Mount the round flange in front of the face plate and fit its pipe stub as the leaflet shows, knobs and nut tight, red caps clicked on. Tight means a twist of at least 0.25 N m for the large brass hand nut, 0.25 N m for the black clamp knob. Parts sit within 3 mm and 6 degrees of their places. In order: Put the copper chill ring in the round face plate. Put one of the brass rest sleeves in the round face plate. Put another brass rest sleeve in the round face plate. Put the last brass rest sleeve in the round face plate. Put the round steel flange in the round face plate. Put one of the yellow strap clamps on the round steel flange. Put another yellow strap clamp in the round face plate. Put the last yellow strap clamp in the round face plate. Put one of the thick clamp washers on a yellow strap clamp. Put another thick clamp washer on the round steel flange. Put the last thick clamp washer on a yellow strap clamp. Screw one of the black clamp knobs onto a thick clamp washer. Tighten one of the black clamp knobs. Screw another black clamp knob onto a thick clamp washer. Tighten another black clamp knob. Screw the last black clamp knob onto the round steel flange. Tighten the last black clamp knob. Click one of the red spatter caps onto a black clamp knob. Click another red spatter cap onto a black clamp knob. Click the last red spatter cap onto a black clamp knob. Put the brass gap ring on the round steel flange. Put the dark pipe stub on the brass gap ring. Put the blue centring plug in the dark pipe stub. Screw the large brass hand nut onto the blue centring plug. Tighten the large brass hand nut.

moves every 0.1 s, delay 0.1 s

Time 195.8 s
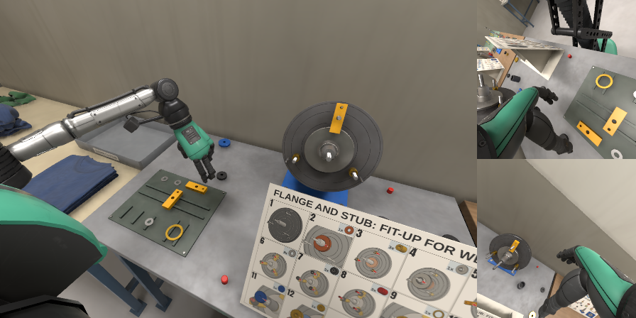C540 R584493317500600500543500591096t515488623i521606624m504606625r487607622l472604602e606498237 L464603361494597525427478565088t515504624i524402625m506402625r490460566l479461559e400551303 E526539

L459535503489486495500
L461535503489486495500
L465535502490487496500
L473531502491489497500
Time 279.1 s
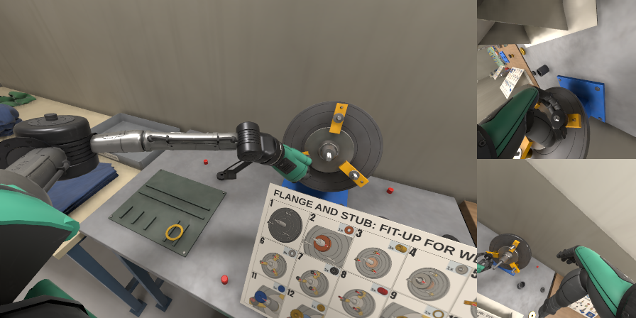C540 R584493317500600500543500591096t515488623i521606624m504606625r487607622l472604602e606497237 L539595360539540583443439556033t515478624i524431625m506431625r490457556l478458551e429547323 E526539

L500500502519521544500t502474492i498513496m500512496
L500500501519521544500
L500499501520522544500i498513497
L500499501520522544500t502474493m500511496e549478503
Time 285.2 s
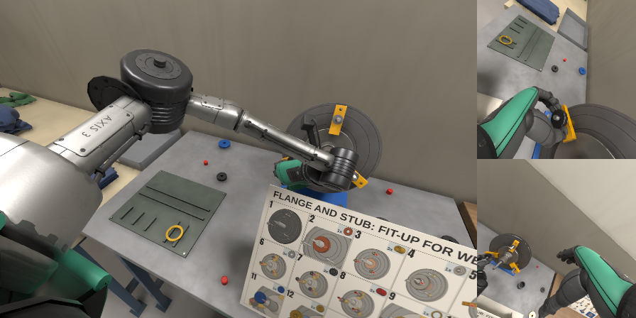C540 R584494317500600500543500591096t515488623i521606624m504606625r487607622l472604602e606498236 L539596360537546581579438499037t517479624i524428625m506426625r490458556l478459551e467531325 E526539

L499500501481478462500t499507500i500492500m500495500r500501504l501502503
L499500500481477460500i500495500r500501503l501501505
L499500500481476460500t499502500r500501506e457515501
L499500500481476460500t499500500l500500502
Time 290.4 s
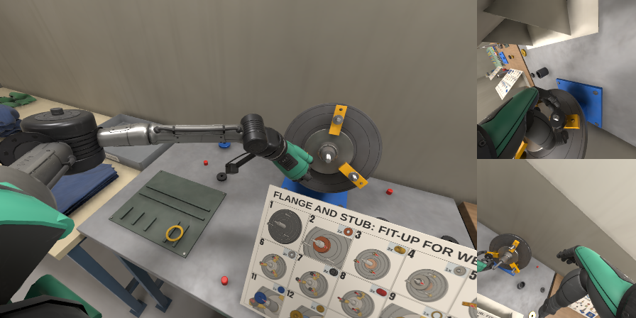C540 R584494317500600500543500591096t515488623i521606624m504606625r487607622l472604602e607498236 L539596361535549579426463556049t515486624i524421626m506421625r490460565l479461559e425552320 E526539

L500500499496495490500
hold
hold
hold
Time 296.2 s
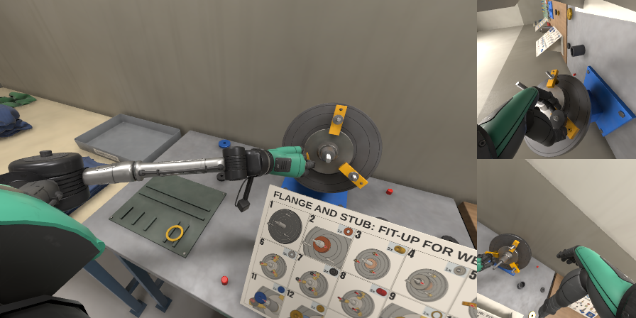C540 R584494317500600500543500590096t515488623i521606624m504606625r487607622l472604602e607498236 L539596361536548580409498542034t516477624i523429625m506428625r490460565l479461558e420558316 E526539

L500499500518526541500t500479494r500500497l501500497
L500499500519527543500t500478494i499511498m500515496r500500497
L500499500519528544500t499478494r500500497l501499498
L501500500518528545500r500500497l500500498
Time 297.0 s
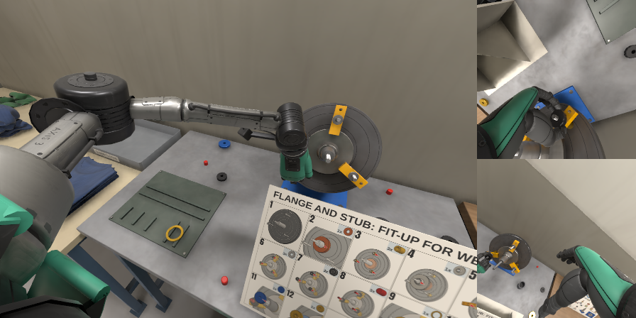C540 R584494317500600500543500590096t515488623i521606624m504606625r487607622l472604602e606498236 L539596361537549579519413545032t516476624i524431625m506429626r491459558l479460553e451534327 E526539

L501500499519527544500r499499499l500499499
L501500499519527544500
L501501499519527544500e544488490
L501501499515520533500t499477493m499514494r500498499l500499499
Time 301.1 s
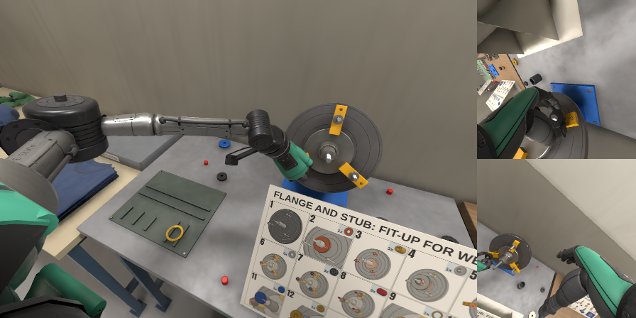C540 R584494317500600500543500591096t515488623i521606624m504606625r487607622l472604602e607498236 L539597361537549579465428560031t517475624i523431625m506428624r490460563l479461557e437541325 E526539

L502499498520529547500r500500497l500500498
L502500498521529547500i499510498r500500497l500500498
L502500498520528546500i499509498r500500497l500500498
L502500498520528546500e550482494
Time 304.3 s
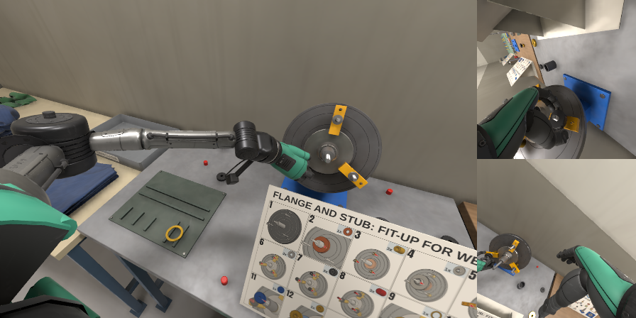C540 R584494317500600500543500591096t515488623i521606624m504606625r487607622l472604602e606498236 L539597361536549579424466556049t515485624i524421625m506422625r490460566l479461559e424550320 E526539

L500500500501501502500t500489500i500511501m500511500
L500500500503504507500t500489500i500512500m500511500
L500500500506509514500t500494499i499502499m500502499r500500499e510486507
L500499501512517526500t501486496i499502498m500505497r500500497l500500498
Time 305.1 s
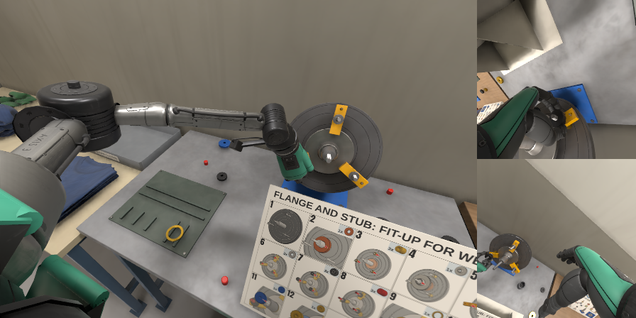C540 R584493317500600500543500591096t515488623i521606624m504606625r487607622l472604602e607498236 L539596361537548579483420557031t517475624i523431625m506428625r490460562l479460556e437540325 E526539

L502500499520529547500t499477493r500500497l500499498
L502500499521529546500t499476493i499509498m499512496r500500497l500500498
L501501498521528546500l500500498
L501501498520528546500t498476493r500499498l500499498e549484491
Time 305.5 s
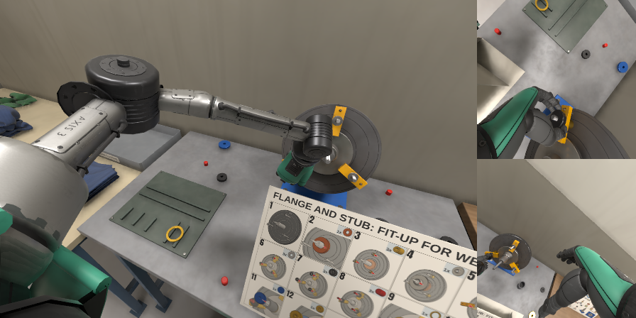C540 R584494317500600500543500590096t515488623i521606624m504606625r487607622l472604602e607498236 L539596362537549579564425516031t517476624i524432625m506430625r490460559l479460553e462530326 E526539

L502501498519526544500
L501501498512517528500
L500502498504507511500t497475493r500499499l500499499
L500502499
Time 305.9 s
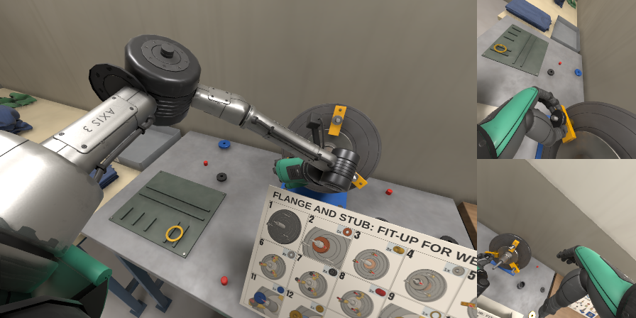C540 R584494317499600500543500590096t515488623i521606624m504606625r487607622l472604602e606498236 L539596362536550579589457486031t517476624i524432625m506430625r490459557l478458552e473526323 E526539

L500502499500500501500
Lt496475493r499499499
hold
Lt497481495i499506499m500509497
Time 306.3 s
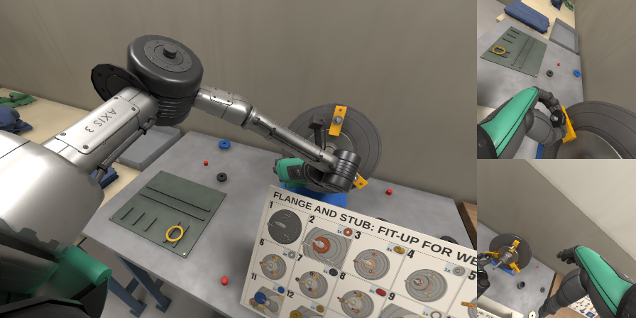C540 R584494317500600500543500591096t515488623i521606624m504606625r487607622l472604602e607498236 L539596362536549579590458486031t516476624i524432625m506429625r490458556l478458551e473526323 E526539

L500503498499500499500t499494499i500502500m500503499r501500500
L500503498498499497500t501501500i500499500m500499500
L500503499496496493500t500501500i500499500
L500502499493491486500t500501500i500498500m500498500
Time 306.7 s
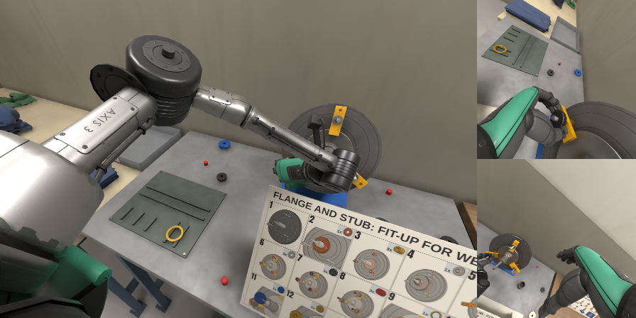C540 R584494317500600500543500591096t515488623i521606624m504606625r487607622l472604602e607498236 L539596361536550579588454489035t517479625i524430625m506428626r491458556l478458551e472526323 E526539

L500501499488483473500t499501500i500498500m500498500
L499501500483476461500t500505500i500494500m500495500r500501502l500501501
L498501500480472456500t499507499i500492500m500494500r499501502l500500503
L498500500479472454500r499501506l500501504
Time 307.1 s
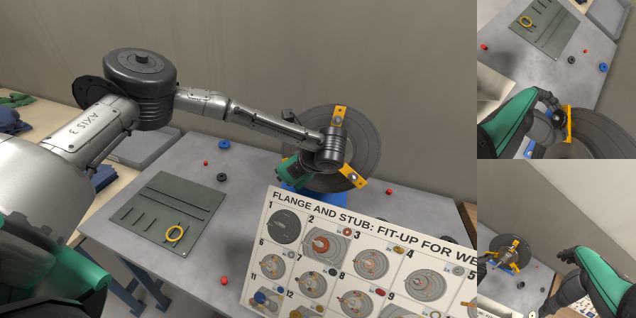C540 R584494317499600500543500590096t515488623i521606624m504606625r487607622l472604602e607498236 L539597361536549579554420526045t516484625i524424625m506423626r491459558l478458553e459531326 E526539

L499500500479472454500t499502500i500497500r500501504l501503504e451517502
L500500500479471454500l501503504
L501500499479471454500r500500502
L500499500480472453500l500500502
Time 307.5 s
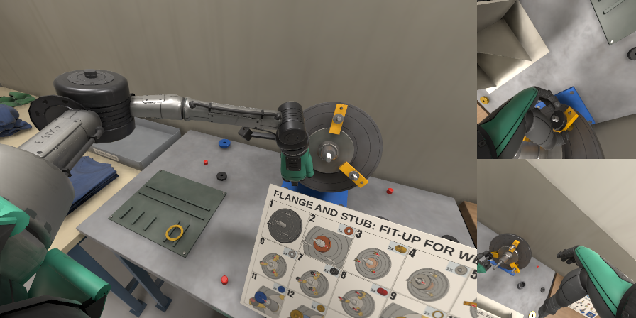C540 R584493317500600500542500591096t515488623i521606624m504606625r487607622l472604602e606498236 L539596361535550579479421558050t516486625i524421625m506421626r490460562l479461558e439539326 E526539

L499500499480472453500r500500502
L499500499481474457500r500500502l500500501
L500500499488484472500r500500502
L501500499495494488500
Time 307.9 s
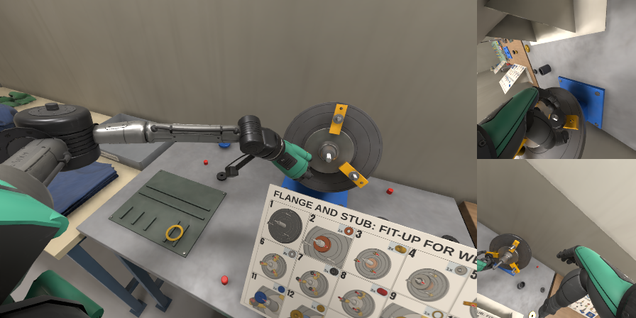C540 R584493317500600500543500591096t515488623i521606624m504606625r487607622l472604602e607498236 L539596361536550579425464556050t515486625i524421625m506421626r490460565l478461559e425549320 E526539

hold
hold
hold
hold
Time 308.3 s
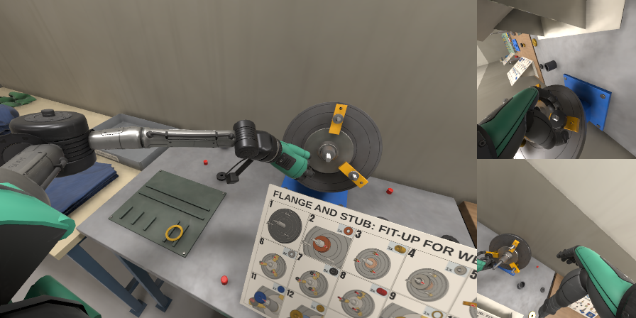C540 R584493317500600500543500591096t515488623i521606624m504606625r487607622l472604602e606498236 L539596361536549579424466556050t515486625i524421625m506421626r490460565l478461559e424549320 E526539

L499500500501501501500t500494500i500506500m500506500
L499500500501501502500t500489500i500511500m500512500
L500499500503504507500t499488500i500511500m500511500
L500499500506509514500t500494499i499502500m500502499e510486506
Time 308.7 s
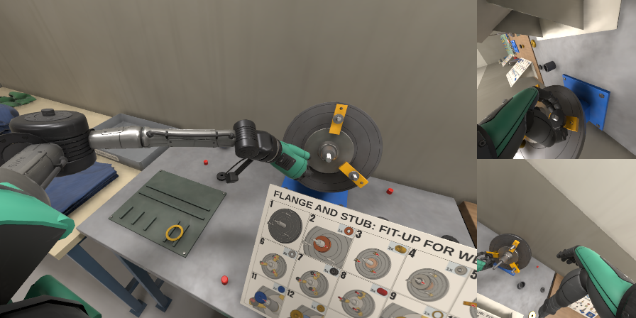C540 R584493317500600500543500591096t515488623i521606624m504606625r487607622l472604602e606498236 L539596361536549579427462557034t516478625i524431625m506428626r490460565l478461559e425549321 E526539

L500499501513517527500t500488497i499503499m500505497r500499498l501499498
L500499501518524538500t501478493i499507497m500510495r500500497
L501500500520528544500t500479493i499510497m500512495l501499497
L501500499520528546500t500477493i499512497m500514495r500500497e548474510
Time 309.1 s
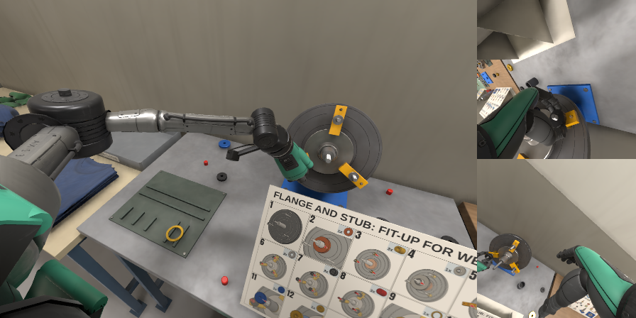C540 R584494317500600500543500590096t515488623i521606624m504606625r487607622l472604602e607498236 L539597361537548579474423559031t517476624i524431625m506428625r490460563l479460557e437540325 E526539

L501500499520528546500m500514496r500500497l500500498
L501499499520528547500t499476493m500513496r500500497l500500498
L501500499520529547500r500500497l500500498
L501500499520529546500e551481494
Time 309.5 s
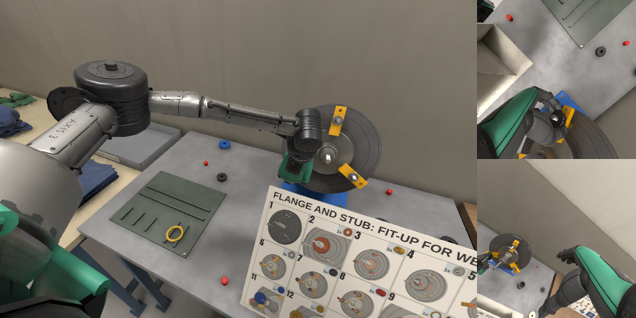C540 R584494317500600500543500590096t515488623i521606624m504606625r487607622l472604602e607498236 L539597362537549579541415534031t517476624i524432625m506429625r491460560l479460554e452533327 E526539

L501501498520528546500r499499498l500499498
L501501498519526543500
L501501498512517528500
L500501499505506511500i498509498r500499499l500499499
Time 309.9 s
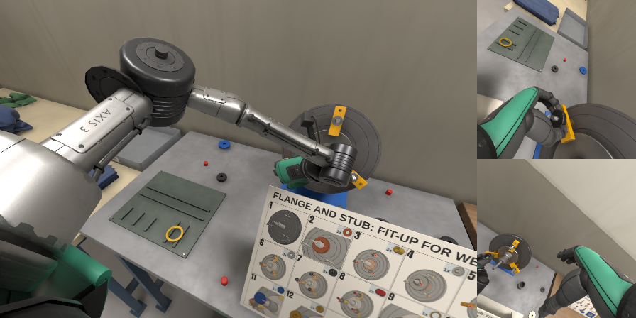C540 R584494317500600500543500590096t515488623i521606624m504606625r487607622l472604602e606498236 L539596362537550579589456487031t517476624i524432625m506430625r490459557l479459552e472526323 E526539

L500502499501501502500
hold
Lt498481495i499507498m500509497r500499499
Lt499493499i500503500m500503499r500499500
L500502498498499498500t500501500i500499500m500499500r500501500
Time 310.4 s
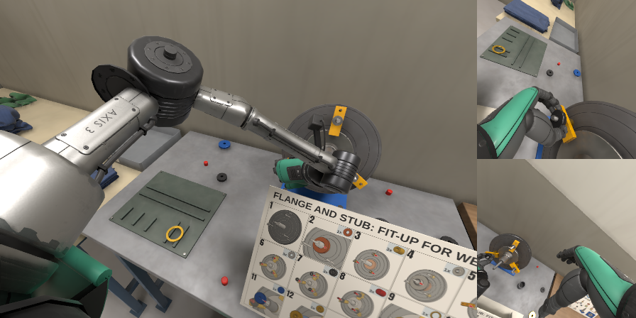C540 R584494317500600500543500591096t515488623i521606624m504606625r487607622l472604602e607498236 L540596362536549579589458485031t517477624i523432625m506430625r490458557l478458551e474526323 E526539

L500502499496496493500t500501500i500499500m500499500
L500502499493491486500t500501500i500498500m500498500
L499501499488483473500t499502500i500498500m500498500
L499500500483476461500t499505500i500494500m500495500r500500502l500501501
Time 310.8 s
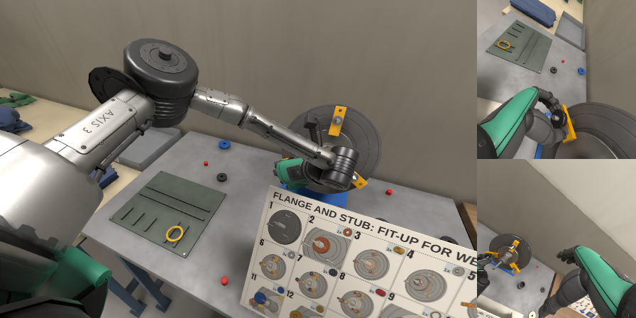C540 R584494317500600500543500591096t515488623i521606624m504606625r487607622l472604602e607498236 L540597361536550579583444497037t517480624i524429625m506427626r490459557l478458551e468528325 E526539

L498500501480472456500t499506500i500492500m500494500r500500504l500500503
L498500501479471454500t498505500i500494501r500501503l501502505e451514505
L499500500479471454500t499502500r500501506l500501503
L500500499479472454500t499500500l501502503
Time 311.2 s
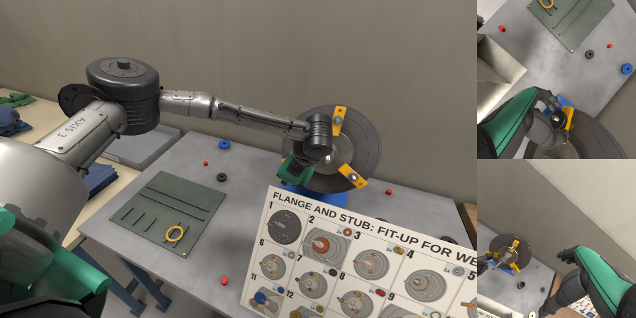C540 R584494317500600500543500591096t515488623i521606624m504606625r487607622l472604602e607498236 L539597361536549579527413542050t516486624i524421626m506421626r490460560l479460555e449534327 E526539

L500500499479472454500r500499503l501501503
L500500500480472453500r500500502
L500500500480471453500l500500502
L499500499481474457500r500500501
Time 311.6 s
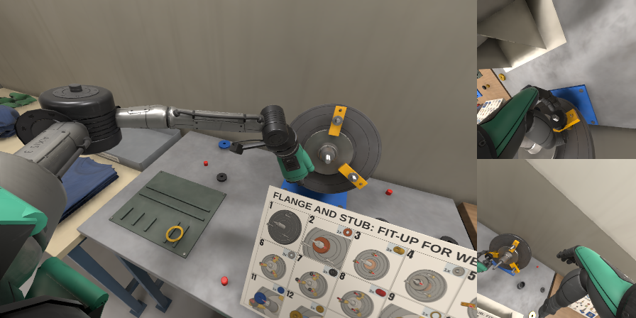C540 R584494317499600500543500591096t515488623i521606624m504606625r487607622l472604602e607498236 L539597361535549579452436561050t515486624i524421626m506421626r490460565l479461559e430546323 E526539

L499500499488484472500e477515490
L500500499
hold
L501499499500500499500
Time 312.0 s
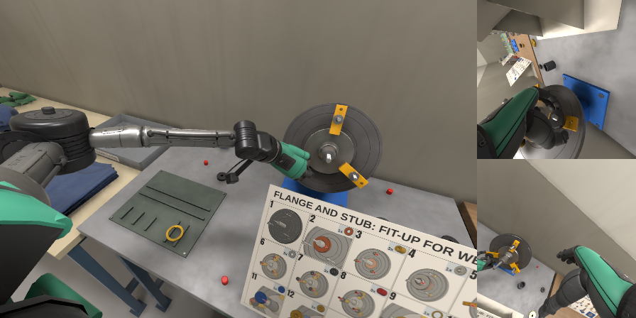C540 R584493317500600500543500591096t515488623i521606624m504606625r487607622l472604602e606498236 L539597361536549579424466556050t515486624i524421626m506421626r490460566l479461559e424548320 E526539

hold
hold
L500499501500501501500t500497500i500504500m500503500
L500499501501501503500t500491500i500510500m500509500
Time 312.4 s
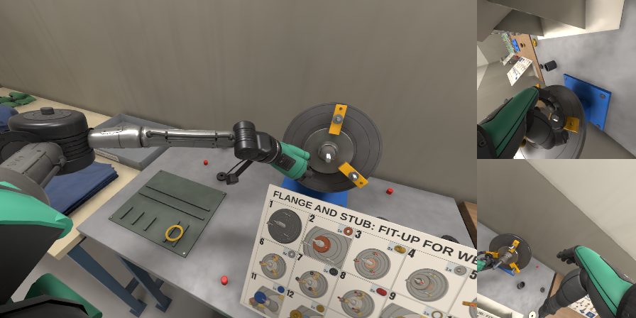C540 R584493317500600500543500591096t515488623i521606624m504606625r487607622l472604602e606498236 L539597361536549579424466556050t515485624i524421626m506421626r490460566l479461559e424548320 E526539

L500499500503504507500t500488500i500512500m500512500
L501500499506509513500i500507500m500506500
L500500501512517526500t500501500i500503499m500502499
L500500501518524538500t500491498i499506498m500505498r500500499l500500499
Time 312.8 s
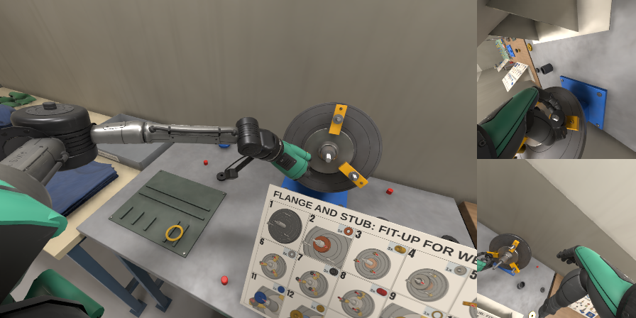C540 R584493317500600500543500590096t515488623i521606624m504606625r487607622l472604602e606498236 L539596361536549579435452559034t516478625i524431626m506429626r490460566l479461559e428544323 E526539

L500499501520528545500t500481495i498511497m500510496r500500497l501500497
L500498501521529547500t501474492i498513496m500512495
L501498500521529547500r500500497l501499497
L501499500520528546500t500474492i499514496m500513495r500500497e553477502
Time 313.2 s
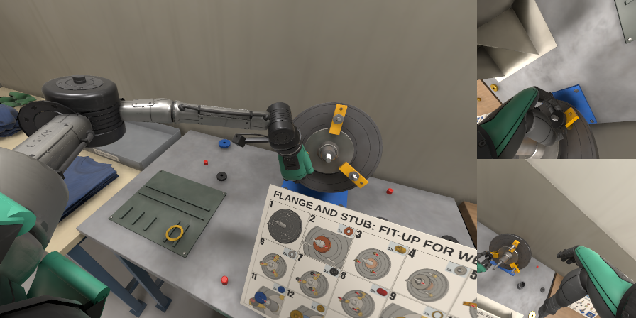C540 R584493317500600500543500590096t515488623i521606624m504606625r487607622l472604602e606498236 L539596361537549579494416555031t516477624i523432625m506430625r490460563l479461557e442537326 E526539

L501499499520528546500m500513496r500500497l500500498
L501500499521528546500r500500497l500500498
L502500499521528546500
L501500499519527544500r500499497l500499498e544487488
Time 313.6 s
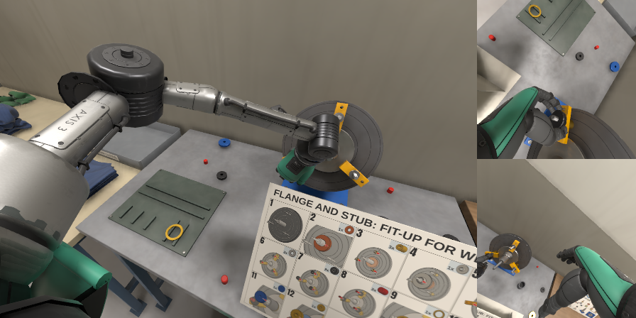C540 R584492317500600500542500591096t515488623i521606624m504606625r487607622l472604602e606497236 L539595361537549579571430510031t517477624i525433625m506430625r491460560l479460554e466526325 E526539

L501500499512517529500
hold
Li498512497r499499499l500499499
Lt499475492
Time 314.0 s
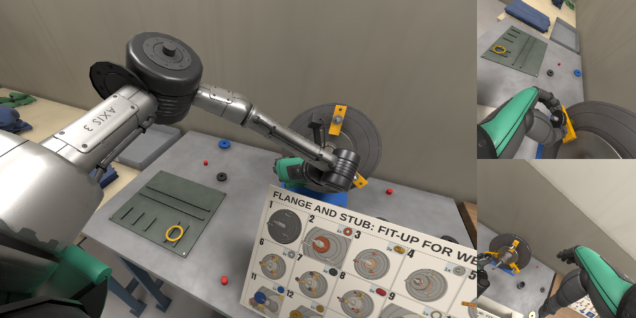C540 R584494317500600500543500590096t515488623i521606624m504606625r487607622l472604602e606498236 L539596362536550579590458486031t517477624i525433625m506430626r491459557l479459552e474525323 E526539

Lt499481495i498509498m500509497
Lt500493499i499503499m500503499r501500500
L500501499499499498500t500501500i500499500m500499500l500501501
L500501499497496493500t500501500i500499500m500499500
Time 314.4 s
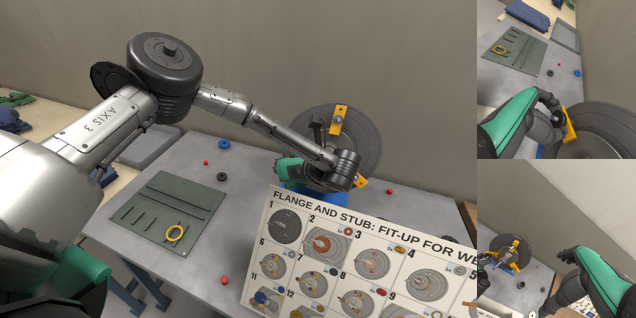C540 R584494317500600500543500590096t515488623i521606624m504606625r487607622l472604602e606498236 L539596361536550579589457487033t517479625i525432625m506429626r491459557l478459552e473525323 E526539

L500501499494492486500t500501500i500498500m500498500
L500501500488484473500t500501500i500498500m500498500
L499501500482476461500t500504500i500494500m500495500r500501502l501500501
L499500500479472456500t499508500i499490500m500493500r500502503l501501504
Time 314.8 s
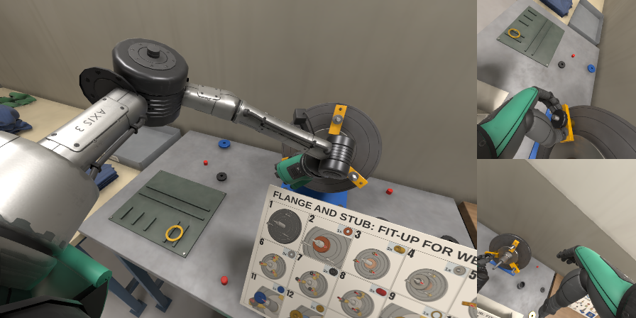C540 R584494317499600500543500591096t515488623i521606624m504606625r487607622l472604602e606498236 L539596361536550579568428514040t517482625i525428625m506426626r491459557l478460553e464528326 E526539

L499500500479471455500t499505500i499492500r499501505e451514505
L499500500480471454500t499502500i499497500l500500503
L499500500480472454500t499499500m500500499l500500503
L499501499479472454500r500500502l500500502
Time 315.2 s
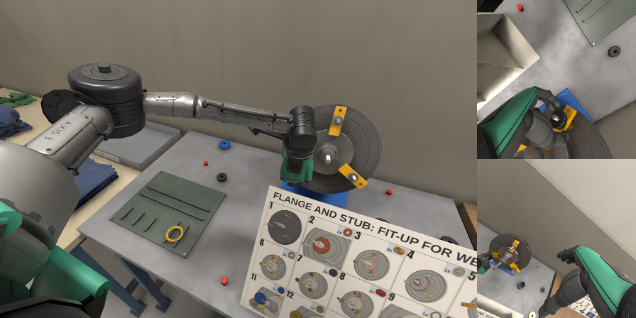C540 R584494317500600500543500590096t515488623i521606624m504606625r487607622l472604602e607498236 L539597361536549579499415553050t515486625i524421625m506421626r490460562l479460557e444537327 E526539

L499500500479472454500r500500502l500500502
L500500500480471454500r500500502
L500500499481473457500r500500502
L500500498488484472500r500500502l500501501
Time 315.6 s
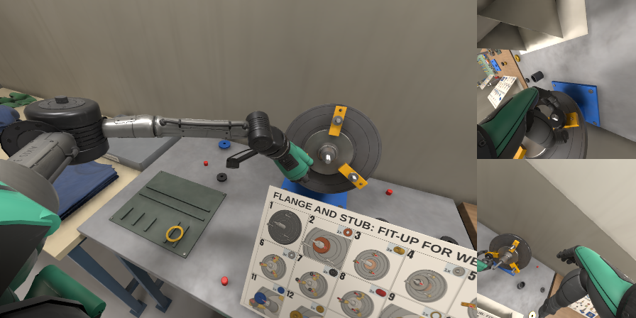C540 R584494317500600500543500591096t515488623i521606624m504606625r487607622l472604602e607498236 L539597361535550579431456558049t515486625i523421625m506421625r490460565l478460559e427548321 E526539

L500500499496495488500
hold
hold
L500500500500500500500
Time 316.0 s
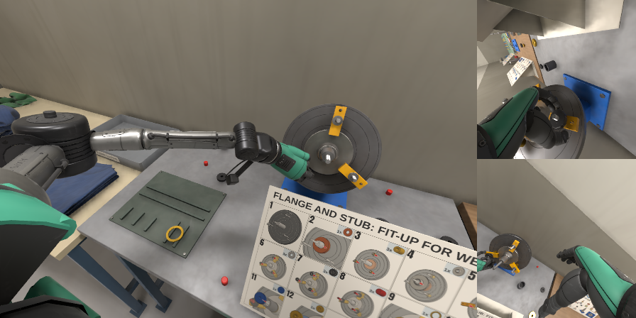C540 R584494317500600500543500590096t515488623i521606624m504606625r487607622l472604602e607498236 L539597361536549579424466556049t515486625i523421625m506421625r490460566l478461560e424550320 E526539

hold
Lt500494500i500506500m500505500
L500500499501500501500t500489500i500511500m500511500
L500500500502503504500t500492500i500508500m500508500
L500499500504506510500t500494498i500502499m500502499r500500499l501500499e507488506
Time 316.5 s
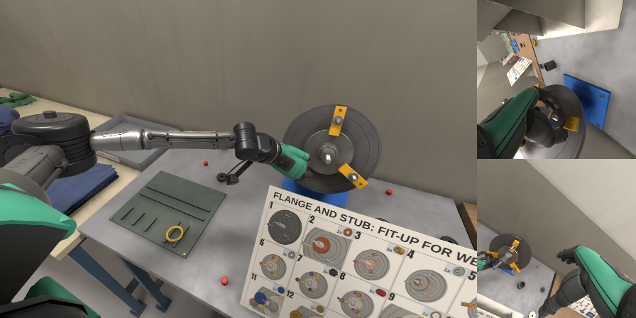C540 R584494317500600500543500591096t515488623i521606624m504606625r487607622l472604602e607498236 L539598361536549579425465556035t515479625i524429626m507428625r490460566l478461560e425550320 E526539

L500499501509512520500t501486496i499504498m500505497r500500497l501500497
L500500501515521533500t501477493i499509497m499510496
L500499500519527542500i499510498r500500497l501500497
L501499499520529546500t500478494i499511498m500512497r500500497l501499497
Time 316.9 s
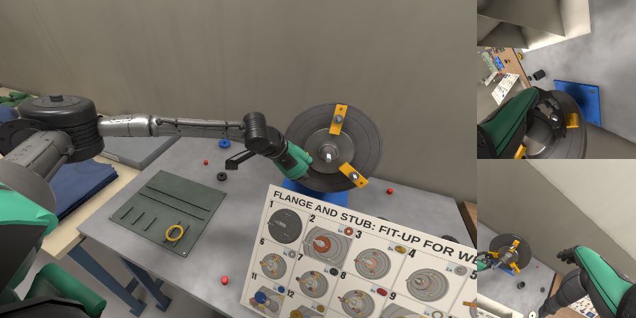C540 R584493317500600500542500591096t515488623i521606624m504606625r487607622l472604602e607498236 L539597361537549579456434561031t517475624i523430624m506428624r490460563l479461557e435540325 E526539

L501499499520529547500t500478494r500500497
L501499499520529546500r500500497l500500498e553477504
L501500499520528546500t499477493r500500497l500500498
L501500499521528546500
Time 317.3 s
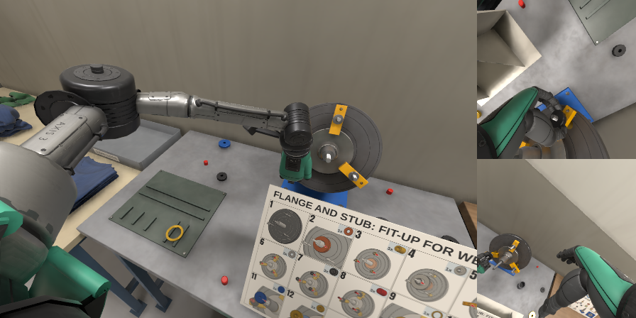C540 R584493317500600500543500590096t515488623i521606624m504606625r487607622l472604602e606498236 L539596362537549579522413544031t517476624i523431625m506429625r490460560l479460554e450533327 E526539

L501500499521528547500e549484492
L501501498520528547500r500499499l500499499
L501501499516522537500
L500502499508511519500
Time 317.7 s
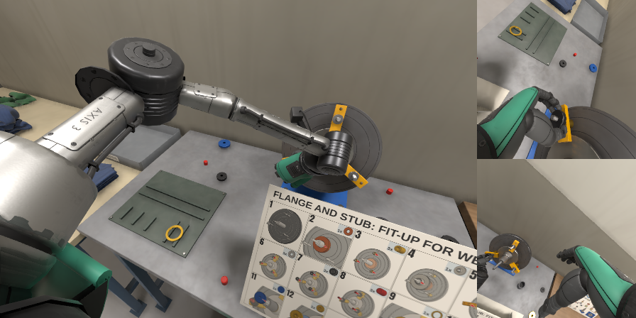C540 R584494317500600500543500591096t515488623i521606624m504606625r487607622l472604602e606498236 L539596362536549579586449493031t517476624i524432625m506429625r491460558l479460552e472526323 E526539

L500502499t498476493r499499499l500499499
hold
hold
Lt499488497i500505499m500506498
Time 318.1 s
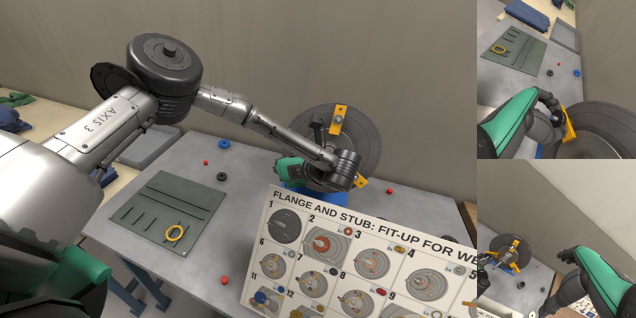C540 R584494317500600500543500590096t515488623i521606624m504606625r487607622l472604602e606498236 L540595362536549579589457486031t517476624i524432625m506429625r490459557l478459552e474525323 E526539

L500502499499499498500t501500500i500500501m500501500
L499502499496496493500t500501500i500499500m500499500r501500500
L499502499493492486500t500501500i499498500m500498500
L499502499488483473500t500501500i500498500m500498500e476506507
